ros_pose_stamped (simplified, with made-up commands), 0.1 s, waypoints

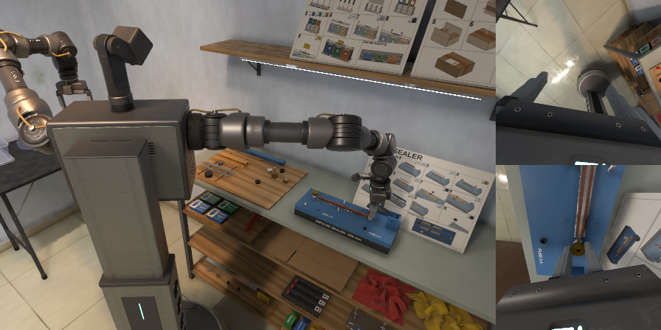R 98 -830 88, 0 0 -100, 95 -31 0, 25. L 534 381 358, 0 0 -100, 0 -100 0, 110. Base. Camera -819 -331 864, 86 -2 -52, -3 -100 -1
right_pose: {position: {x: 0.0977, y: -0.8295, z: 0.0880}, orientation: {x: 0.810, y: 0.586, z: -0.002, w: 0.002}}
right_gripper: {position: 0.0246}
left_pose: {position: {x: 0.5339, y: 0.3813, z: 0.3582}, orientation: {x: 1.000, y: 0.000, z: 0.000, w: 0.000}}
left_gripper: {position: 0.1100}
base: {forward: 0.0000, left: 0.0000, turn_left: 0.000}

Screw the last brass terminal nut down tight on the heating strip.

right_pose: {position: {x: 0.0980, y: -0.8296, z: 0.0870}, orientation: {x: 0.909, y: 0.417, z: 0.000, w: 0.005}}
right_gripper: {position: 0.0179}
left_pose: {position: {x: 0.5341, y: 0.3807, z: 0.3584}, orientation: {x: 1.000, y: 0.000, z: 0.000, w: 0.000}}
base: {forward: 0.0000, left: 0.0000, turn_left: -0.001}
